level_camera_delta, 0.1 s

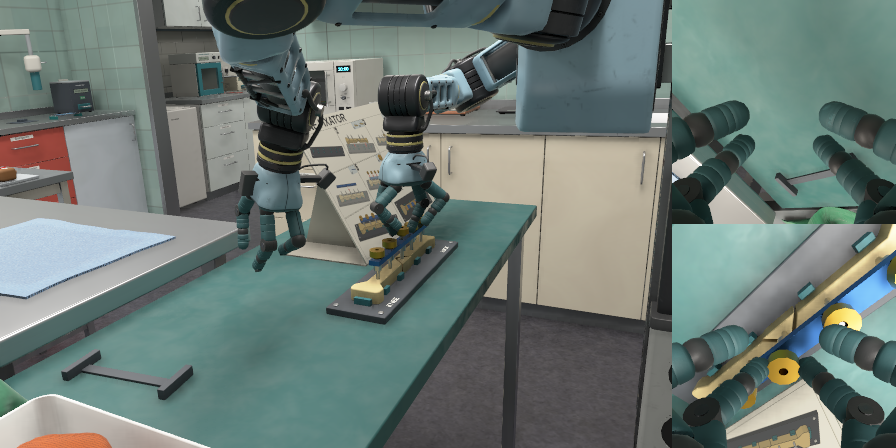R 105 294 934, 0 100 0, -94 0 -35, 37, tips 19 -26 111, 19 26 111, -19 17 133, -19 -18 133. L -120 269 784, -26 95 16, 46 27 -84, 36, tips 19 26 110, 19 -26 110, -19 -28 131, -19 29 131. Base. Camera 1239, -2 29 96, 100 5 0

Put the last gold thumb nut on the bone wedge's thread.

R500504500500500500501t500500500i500500500m500486496r500514496 L500500500500500500500t500499500i500499500m500500500r500500500
